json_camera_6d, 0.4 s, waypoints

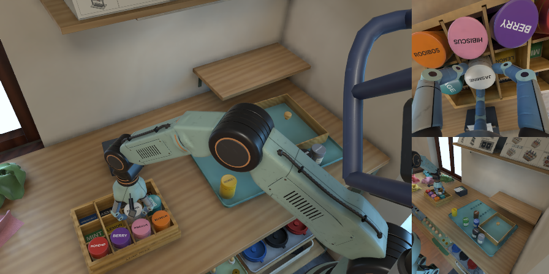R -220 220 1029, -6 72 69, -96 -23 16, 46, tips 0 -32 146, 27 15 146, -26 16 145. Base. Camera 974, 5 -71 -71
{"arm": {"position": [-0.220, 0.220, 1.029], "rotation": [-0.271, 0.658, -0.703, -0.961, -0.229, 0.156], "gripper": 0.046, "thumb": [0.000, -0.032, 0.146], "index": [0.027, 0.015, 0.146], "middle": [-0.026, 0.016, 0.145]}, "base": [0.000, 0.000, 0.000]}

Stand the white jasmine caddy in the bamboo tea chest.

{"arm": {"position": [-0.220, 0.223, 1.031], "rotation": [-0.271, 0.658, -0.703, -0.961, -0.231, 0.154], "gripper": 0.037, "thumb": [0.000, -0.033, 0.145], "index": [0.028, 0.015, 0.146], "middle": [-0.027, 0.016, 0.145]}, "base": [0.000, 0.000, 0.000]}
